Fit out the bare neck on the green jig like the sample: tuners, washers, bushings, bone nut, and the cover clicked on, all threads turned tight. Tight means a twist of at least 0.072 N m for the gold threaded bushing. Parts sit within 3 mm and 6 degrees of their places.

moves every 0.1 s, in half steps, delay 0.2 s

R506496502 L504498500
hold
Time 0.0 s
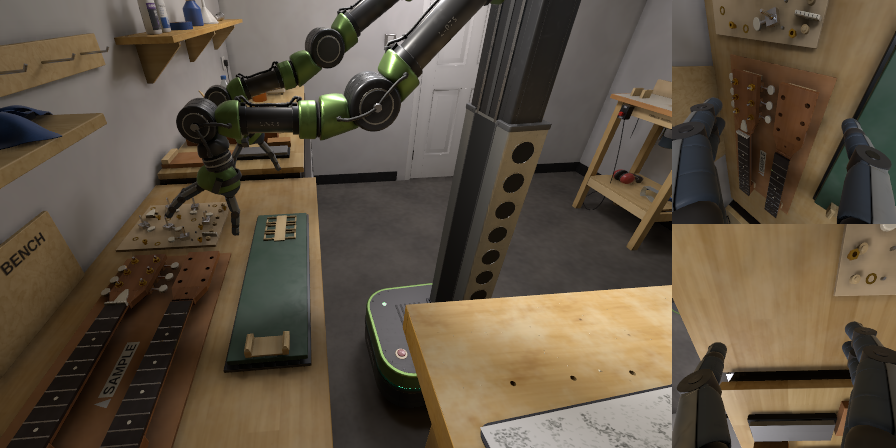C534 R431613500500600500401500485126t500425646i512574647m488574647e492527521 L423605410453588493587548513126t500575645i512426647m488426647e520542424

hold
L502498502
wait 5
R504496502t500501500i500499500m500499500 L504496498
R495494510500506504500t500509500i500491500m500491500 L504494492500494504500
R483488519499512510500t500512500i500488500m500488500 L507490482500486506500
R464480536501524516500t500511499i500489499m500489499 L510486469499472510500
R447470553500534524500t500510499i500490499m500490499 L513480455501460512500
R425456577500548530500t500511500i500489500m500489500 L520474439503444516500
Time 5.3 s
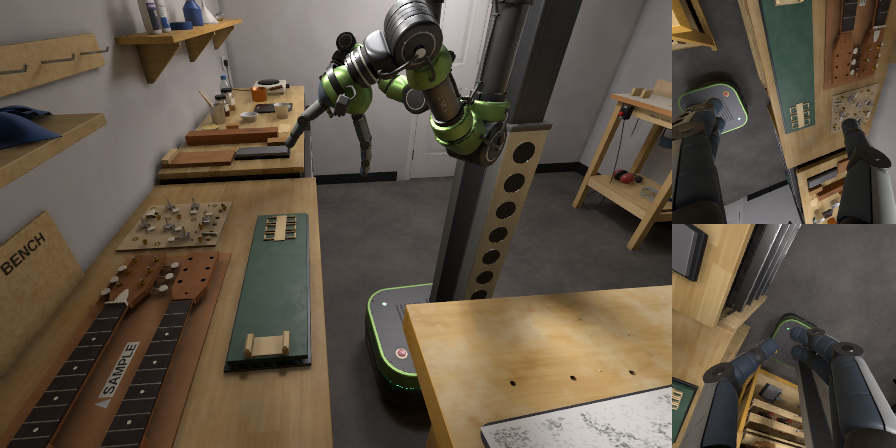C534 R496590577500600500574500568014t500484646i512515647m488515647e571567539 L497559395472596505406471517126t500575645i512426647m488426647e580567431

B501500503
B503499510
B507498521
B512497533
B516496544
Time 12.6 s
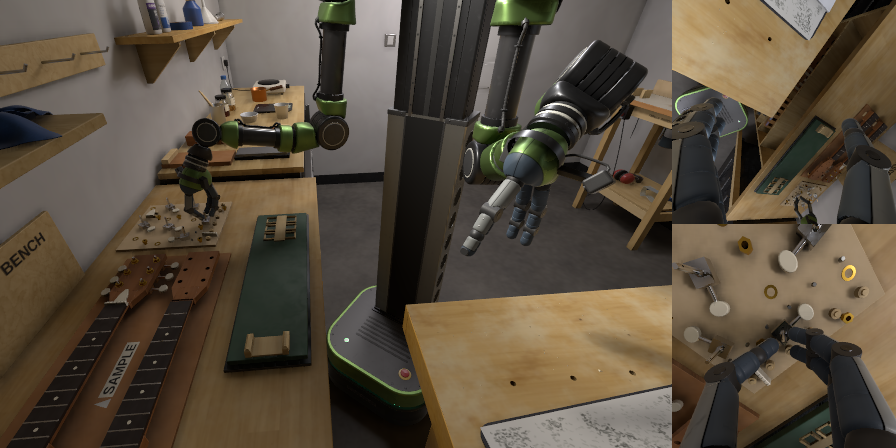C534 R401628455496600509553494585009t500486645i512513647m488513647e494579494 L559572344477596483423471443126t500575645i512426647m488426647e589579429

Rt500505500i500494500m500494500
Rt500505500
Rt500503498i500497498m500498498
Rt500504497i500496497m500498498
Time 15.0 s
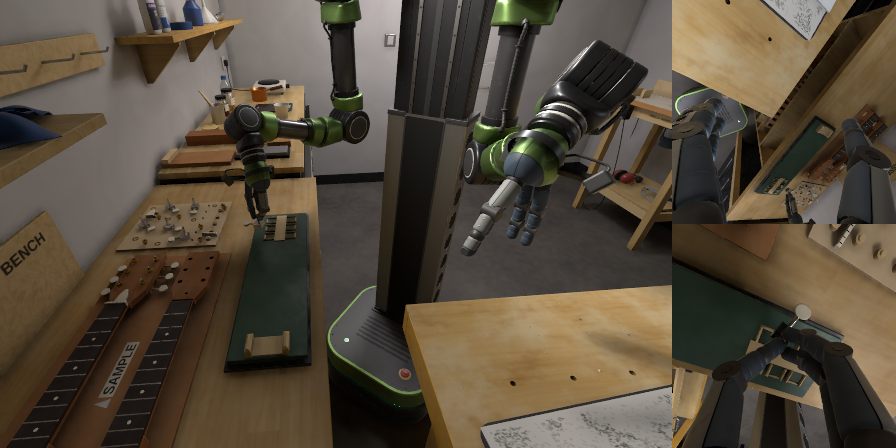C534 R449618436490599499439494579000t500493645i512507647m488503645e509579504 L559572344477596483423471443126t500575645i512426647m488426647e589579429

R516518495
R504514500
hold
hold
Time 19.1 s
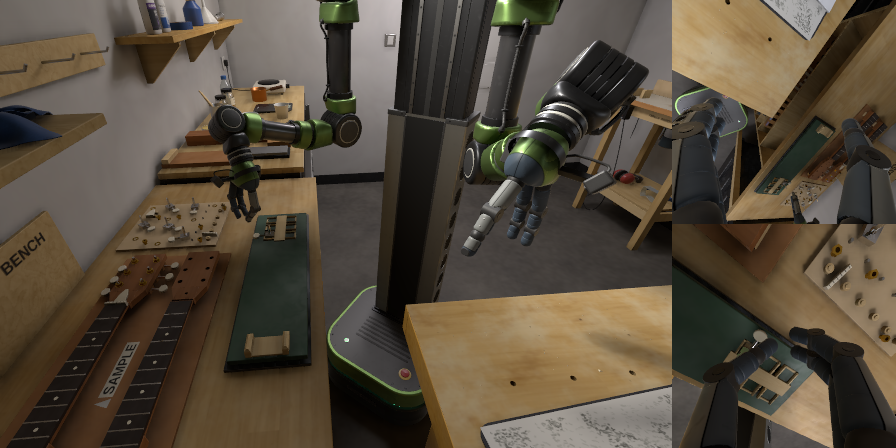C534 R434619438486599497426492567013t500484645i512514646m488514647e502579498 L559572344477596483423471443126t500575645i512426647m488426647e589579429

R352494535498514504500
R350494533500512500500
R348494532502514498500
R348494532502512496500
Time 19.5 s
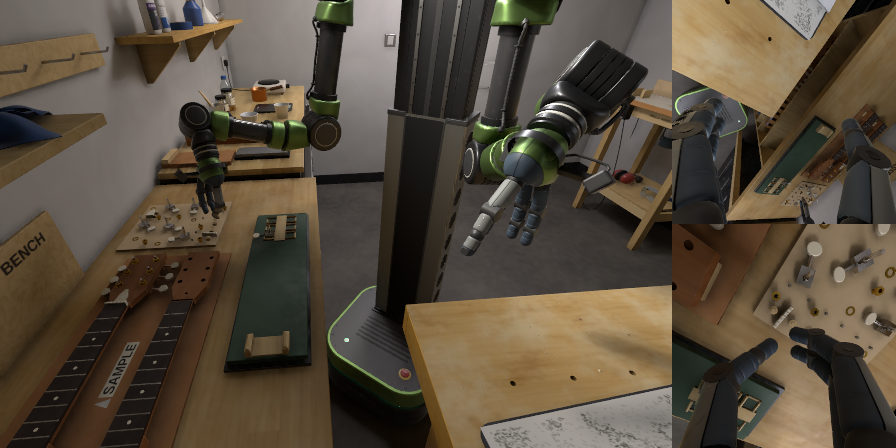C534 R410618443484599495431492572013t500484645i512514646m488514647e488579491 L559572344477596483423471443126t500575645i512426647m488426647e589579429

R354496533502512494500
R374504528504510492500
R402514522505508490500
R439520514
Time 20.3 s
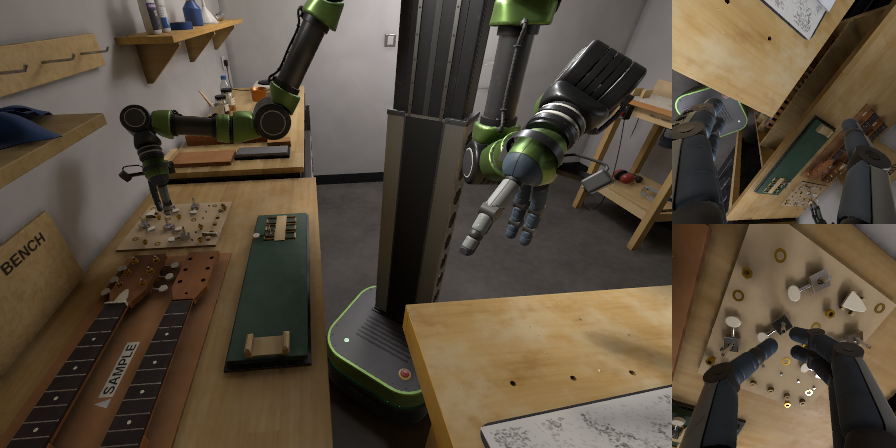C534 R376621451491600499437495578013t500484645i512514646m488514647e454568485 L558572344477596483423471443126t500575645i512426647m488426647e589579429

R502502500500502500500
R502500500
hold
hold
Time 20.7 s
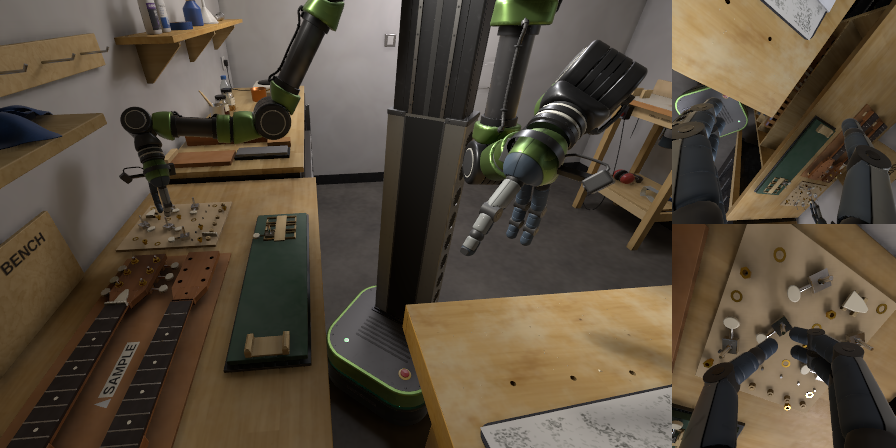C534 R376622451490600499438494578013t500484645i512514646m488514647e454568485 L559572344477596483423471443126t500575645i512426647m488426647e589579429

hold
hold
hold
R504498500
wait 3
R502506500500498500500
R500514500
R500524500
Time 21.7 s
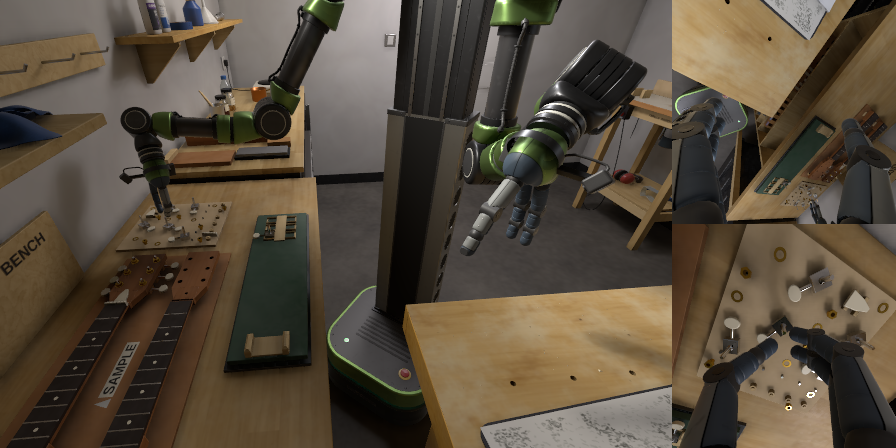C534 R376622450491600500438495578013t500484645i512514646m488514647e454568485 L559572344477596483423471443126t500575645i512426647m488426647e589579429

R500528500
R502526500t500504499i500497499m500497499
R500520500t500500501i500501500m500499500
Rt500503499i500498499m500498499
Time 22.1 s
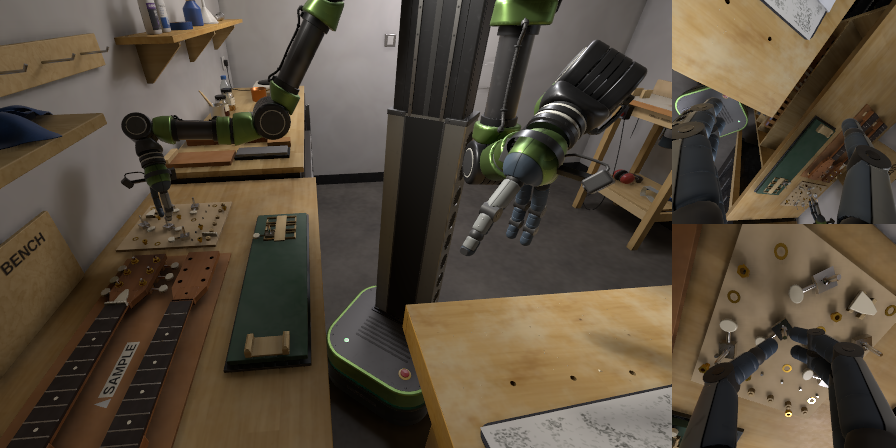C534 R376626450491600500437495578013t500485645i512514646m488514647e454567485 L559572344477596483423471443126t500575645i512426647m488426647e589579429

R502504502t500499500i500500501m500501500
hold
Rt500503501i500498501m500497501
Ri500495500
Rt500505500i500494499m500496500
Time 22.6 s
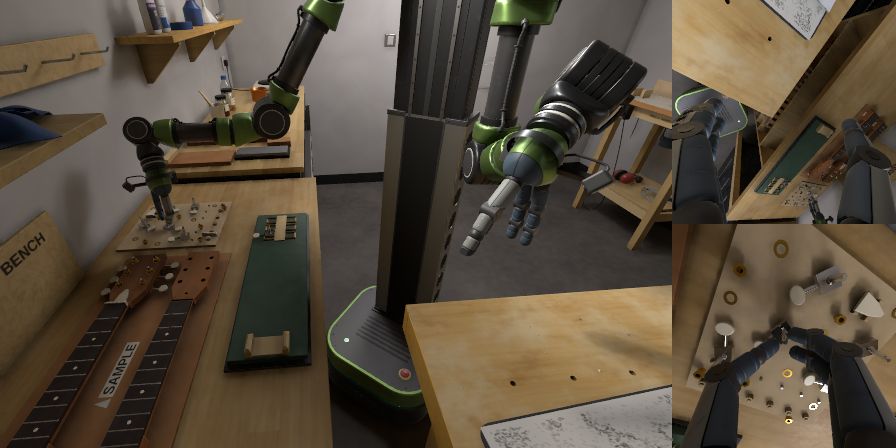C534 R376628450491600500437495578010t500486645i512514647m488513646e454567485 L559572344477596483423471443126t500575645i512426647m488426647e589579429

Rt500506500i500494500m500494500
Rt500505500i500495500
Rt500501500i500499500m500499500
Rt500503498i500496498m500499499
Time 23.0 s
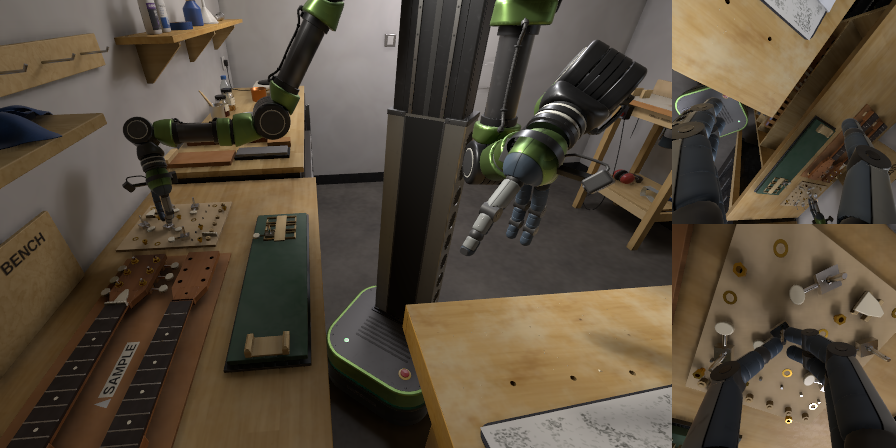C534 R376628450491600499437495578000t500491646i512509647m488508647e454567485 L559572344477596483423471443126t500575645i512426647m488426647e589579429

Rt500505497i500495497m500498498
hold
Rt500506498i500494498m500497499
hold
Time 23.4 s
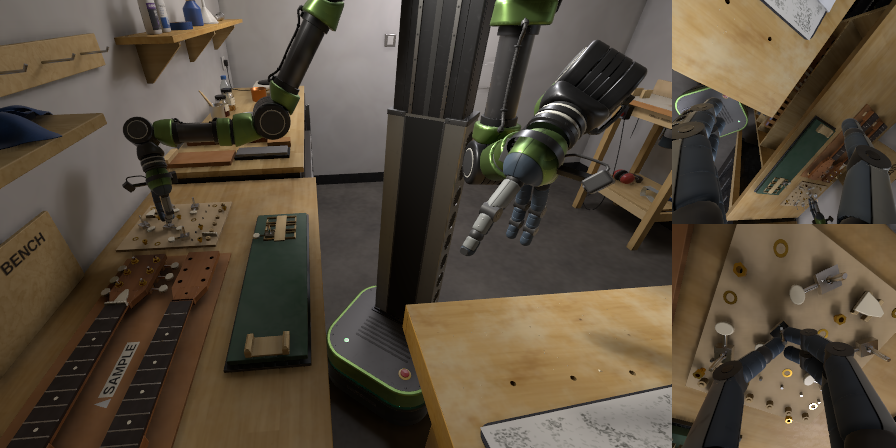C534 R376628450491600499437495578000t500493645i512508647m488505646e454567485 L559572344477596483423471443126t500575645i512426647m488426647e589580429

R502486500i500493498
R502468500t500504498i500493497
R510440501498500506500
R524416500495498516500
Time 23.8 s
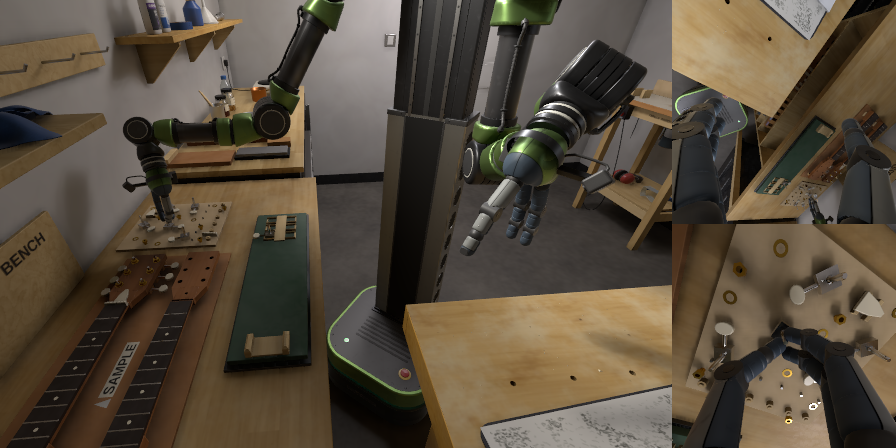C534 R376628450491600499437495578000t500494645i512508647m488504645e454567485 L559572344477596483423471443126t500575645i512426647m488426647e589580429

R554416495491496521500
R591436490491492523500
R623464486491488517500
R639484483495488512500
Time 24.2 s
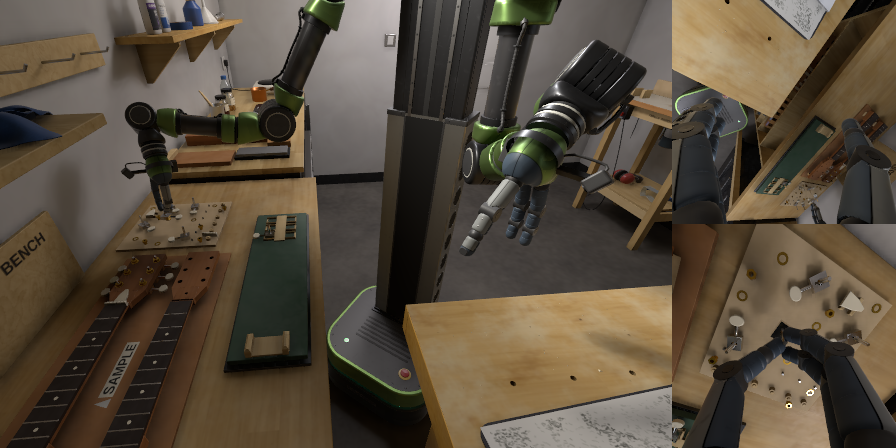C534 R380616450483598496437492577000t500493645i512508647m488504645e464572487 L558572344477596483423471443126t500575645i512426647m488426647e589579429

R643492481498486506500
R643496481498486500500
R641496481498486498500
R643498481498486498500
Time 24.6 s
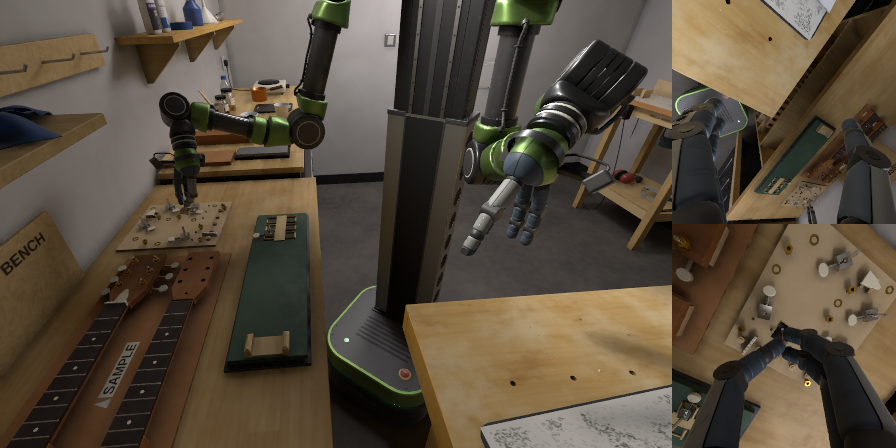C534 R401613447476597492433489573000t500493645i512508647m488504645e484578491 L559572344477596483423471443126t500575645i512426647m488426647e589579429

R643496481498486498500
R643496481496486498500
R641496481498486494500
R641496481503486490500
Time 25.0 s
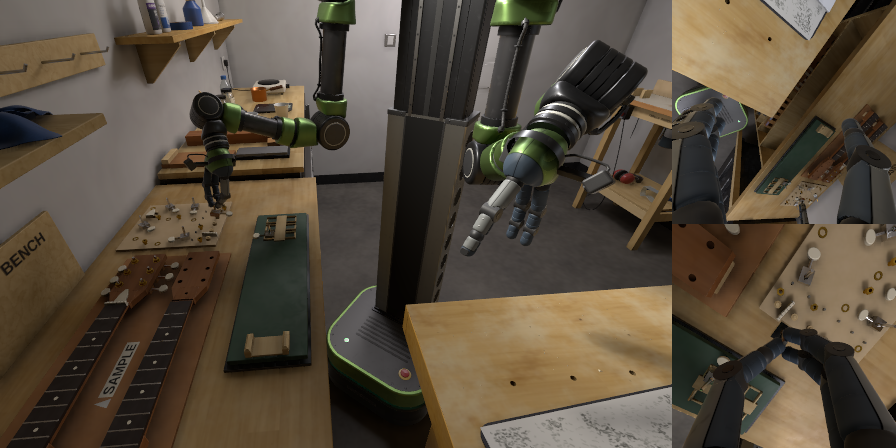C534 R420612443477597490428490569000t500493645i512508647m488504645e496580495 L559572344477596483423471443126t500575645i512426647m488426647e589579429

R639496481507486486500
R641496481511486485500
R637502481513488485500
R633514482513488487500
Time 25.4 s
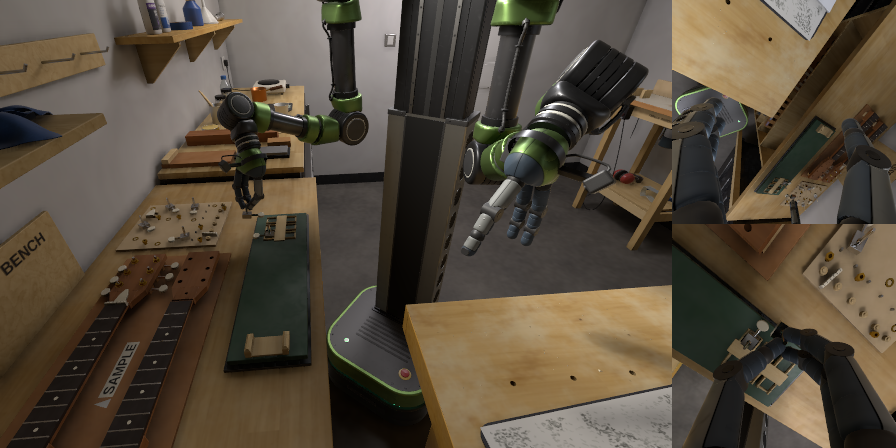C534 R443612440482598489423492563000t500493645i512508647m488504645e509579503 L559572344477596483423471443126t500575645i512426647m488426647e589579429

R607532485511490489500
R569548492
R530550498
R510542501
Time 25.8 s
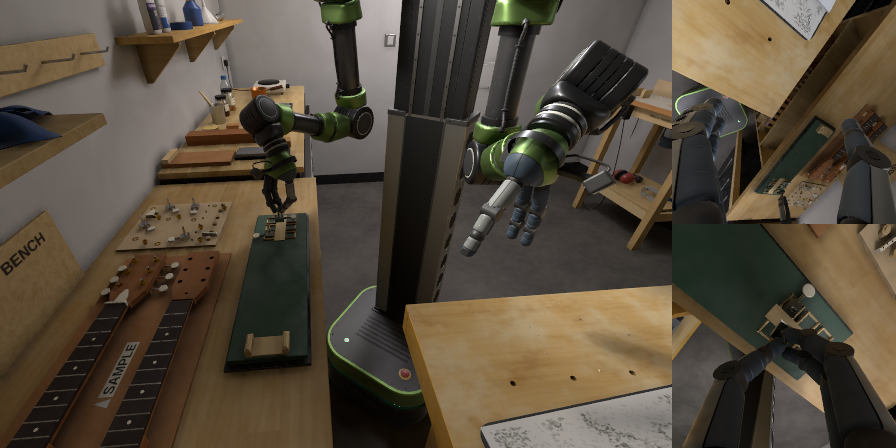C534 R464614437489599496418494557000t500493645i512508647m488504645e512577511 L559572344477596483423471443126t500575645i512426647m488426647e589579429

R502526502
R500516502
hold
hold
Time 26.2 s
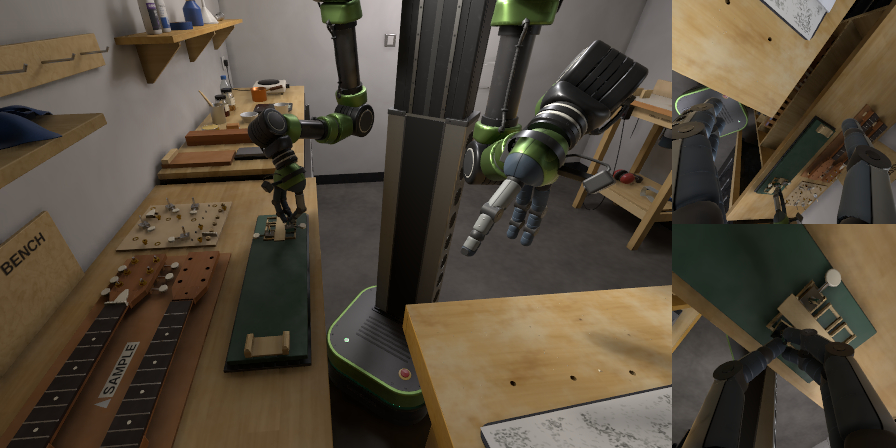C534 R468621436491600497417494556000t500493645i512508647m488504645e513577513 L559572344477596483423471443126t500575645i512426647m488426647e589579429

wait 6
R500500502
hold
hold
R500502500502508500500
R500502500502518500500
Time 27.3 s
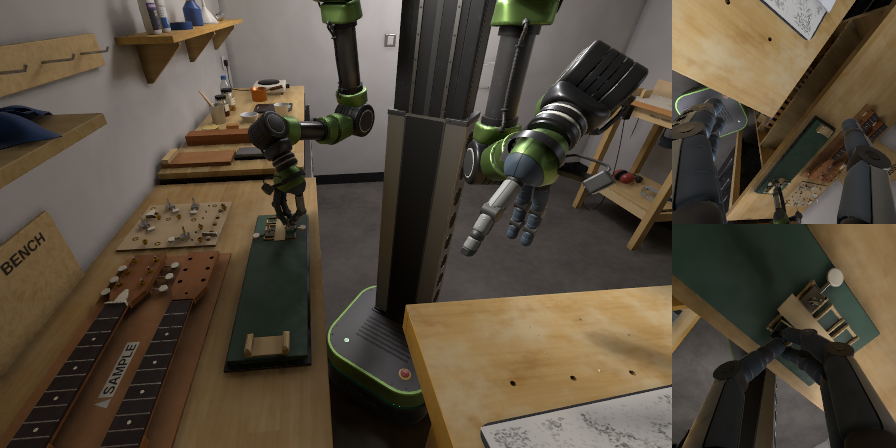C534 R468622436491600497417495556000t500493645i512508647m488504645e513577513 L559572344477596483423471443126t500575645i512426647m488426647e589579429

R500504498502526500500t500504499i500492497
R500504498502528502500
R500506498
R500508500
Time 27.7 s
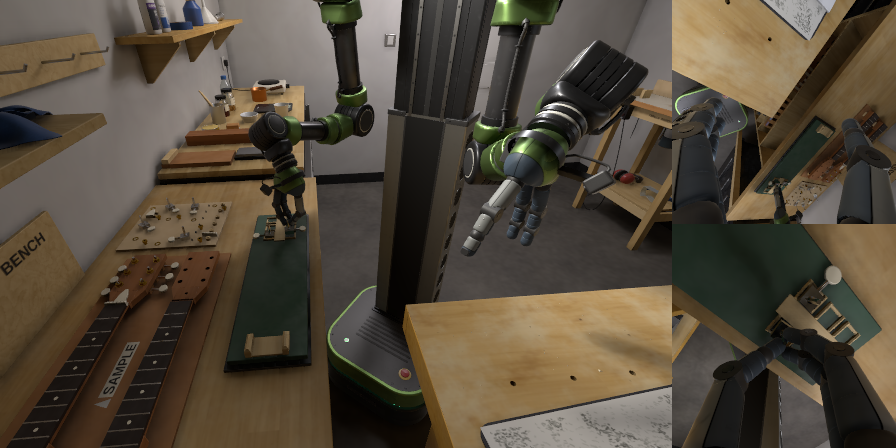C534 R467622436491600498421494562000t500493645i512508647m488504645e513577513 L559572344477596483423471443126t500575645i512426647m488426647e589579429

R502510502500504500500
R502510502
R502510502
R500510502
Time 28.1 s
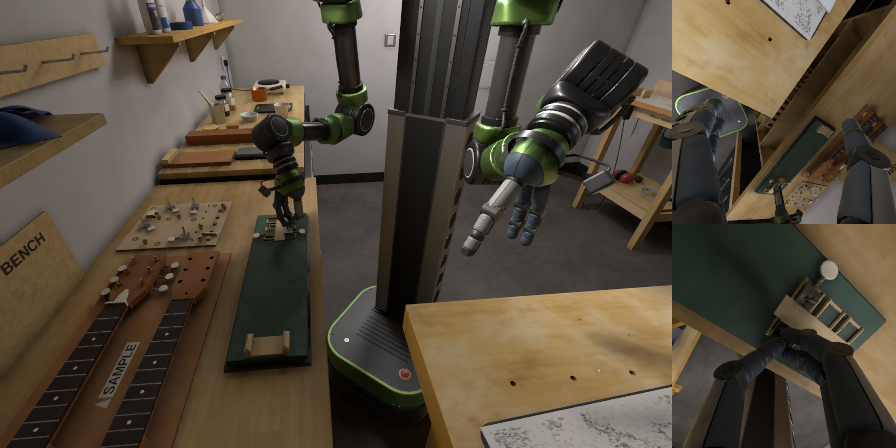C534 R467623436490600500427493568000t500493646i512507647m488504645e514577514 L559572344477596483423471443126t500575645i512426647m488426647e589579429

hold
hold
hold
hold
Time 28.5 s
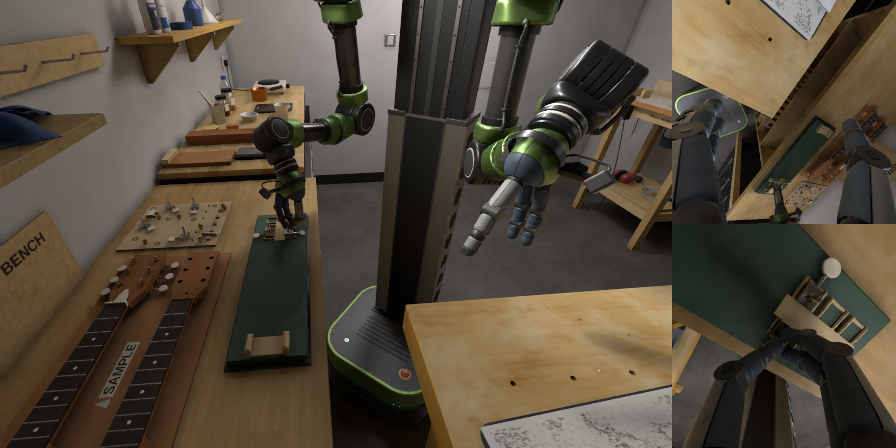C534 R468625436490600500427493568000t500493646i512507647m488504645e514577515 L559572344477596483423471443126t500575645i512426647m488426647e589579429

R500498502
R500492502
R500486502
R500482502
L500498502
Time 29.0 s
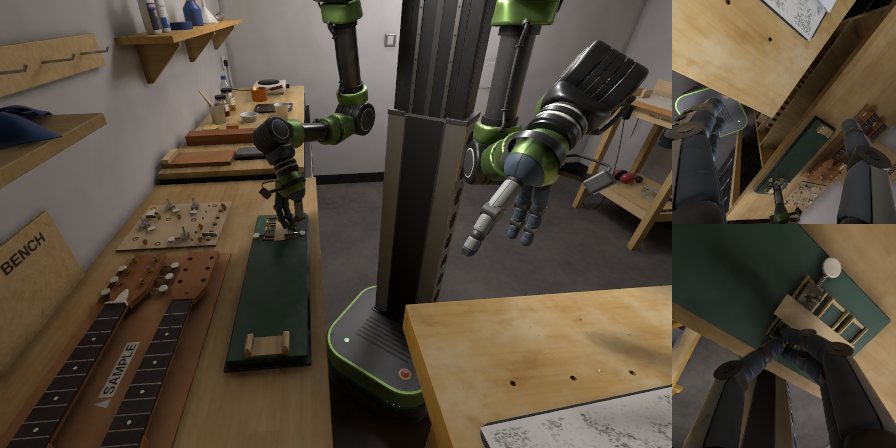C534 R468625436490600500427493568000t500492646i512507647m488504645e514577515 L559572344477596483423471443126t500575645i512426647m488426647e589580429

hold
hold
hold
R498496500501500492500
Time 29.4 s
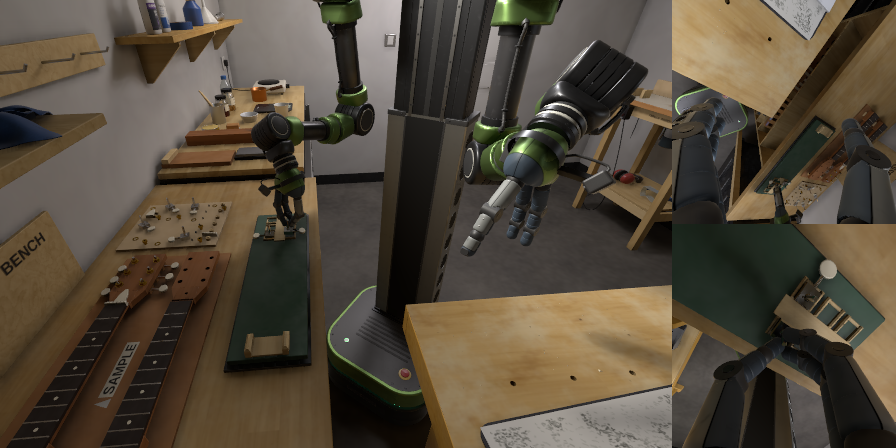C534 R467623436490600500427493568000t500492646i512507647m488504645e514577514 L559572344477596483423471443126t500575645i512426647m488426647e589579429

R496494500503502484500
R496498500503502484500
R498504502
R500508502
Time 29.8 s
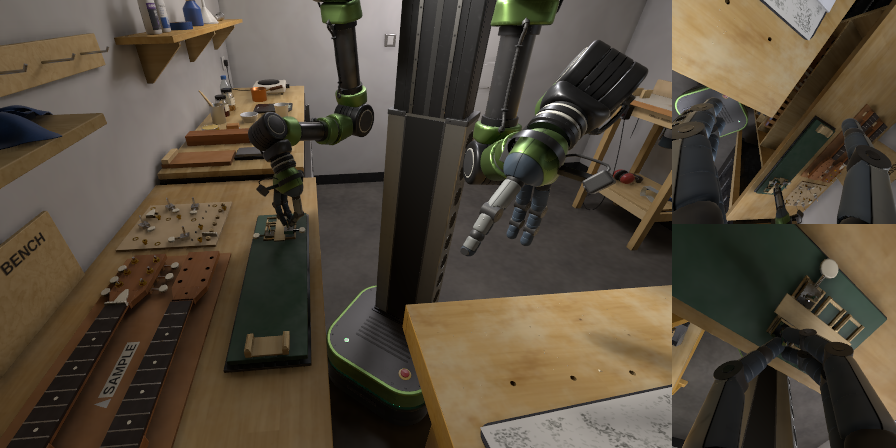C534 R467622436495600501427496569000t500492646i512507647m488504645e513577513 L559572344477596483423471443126t500575645i512426647m488426647e589579429

R502510502500500498500
R502510502
R502510502
hold
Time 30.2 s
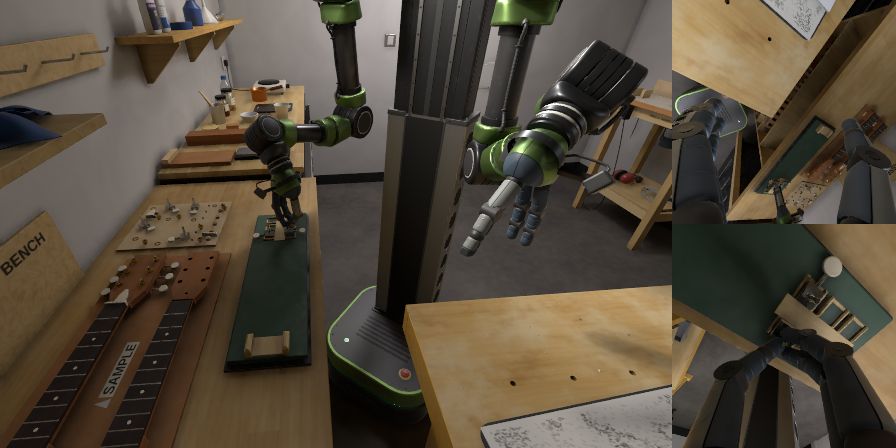C534 R467624435498600501427498569000t500492646i512507647m488504645e512577511 L559572344477596483423471443126t500575645i512426647m488426647e589579429

hold
hold
hold
hold
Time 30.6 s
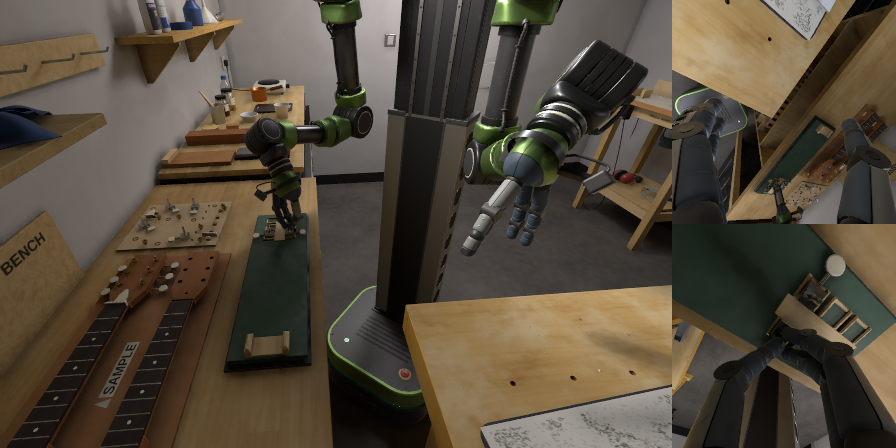C534 R467625435498600501427498569000t500492646i512507647m488504645e512577511 L559572344477596483423471443126t500575645i512426647m488426647e589579429

R502500504
R502504504
R502508502
hold
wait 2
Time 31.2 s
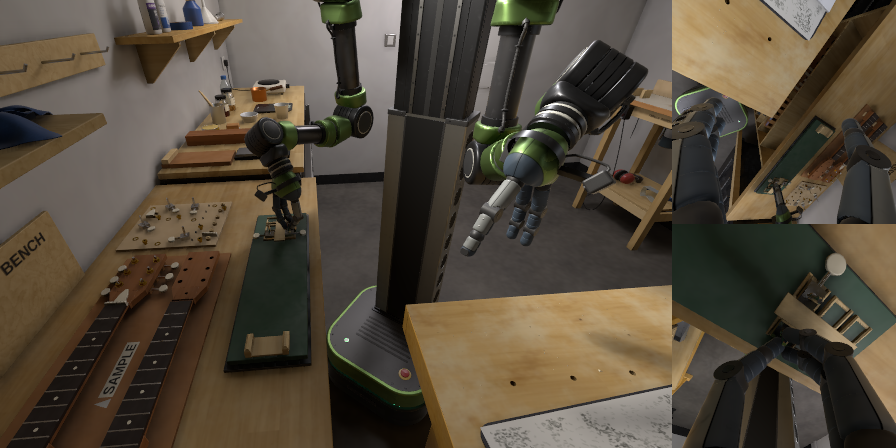C534 R467625436498600501427498569000t500492646i512507647m488504645e512577511 L559572344477596483423471443126t500575645i512426647m488426647e589579429

Rt500504499i500495498
Rt500501499i500498499
Rt500499500i500501500m500501500
Rt500498500i500502500m500503500
Rt500496500i500503500m500504500
Rt500495500i500504500m500505500
Rt500493500i500506500m500507501
Rt500495500i500504500m500507501
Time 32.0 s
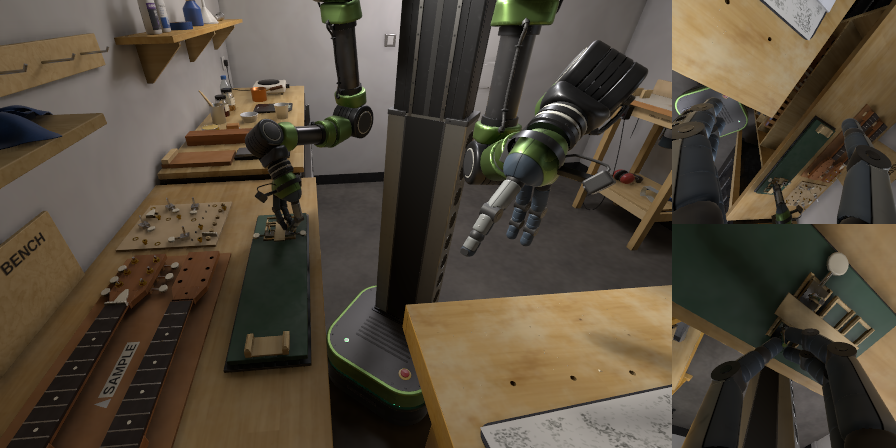C534 R467626435498600501427498569003t500488646i512511647m488507645e512577511 L559572344477596483423471443126t500575645i512426647m488426647e589579429

Rt500498500
hold
R500496502
R500478502
R496458506500502500500
